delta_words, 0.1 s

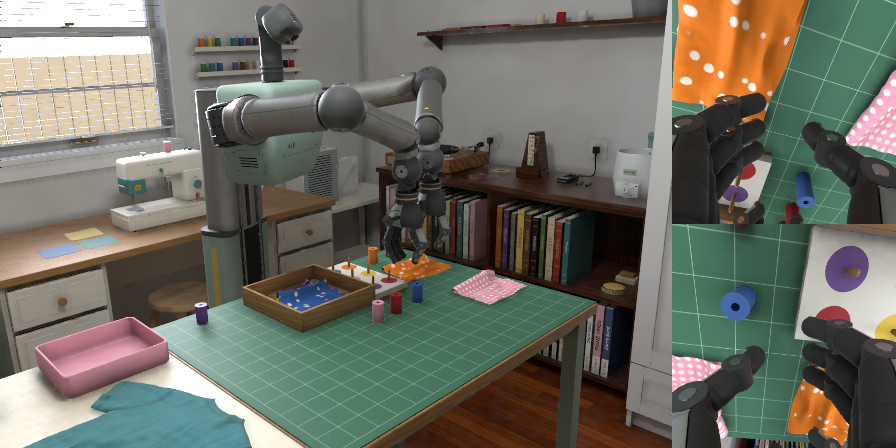R 168 520 1520, -1 100 -1, -81 0 59, 30, tips 0 -25 145, 23 23 147, 0 23 147, -23 23 146. L 245 519 1631, 0 100 -1, 82 0 -58, 29, tips 0 24 145, 23 -23 146, 0 -23 147, -23 -23 146. Base. Camera 624, -1 27 96, 100 4 0

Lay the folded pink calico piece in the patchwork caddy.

R right 32 away 2 cw 2t500500500i500499500m500499500r500499500 L right 37 cw 3 open 1t500500500i500500500m500500500 B500500500
